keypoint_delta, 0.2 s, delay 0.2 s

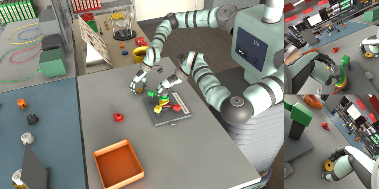R -66 737 902, 1 100 0, -90 1 -43, 41, tips 12 13 105, 20 66 105, 6 67 106. L 55 643 766, -18 93 31, 86 0 51, 30, tips 13 -18 104, 21 -60 105, 5 -61 105. Base. Camera 754, -5 65 76, 100 7 0

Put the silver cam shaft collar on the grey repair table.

R500475500505500501497500497t500500500i500500500m500500500 L501470497486500493512500509t502477493i498513497m500512496 B500500500
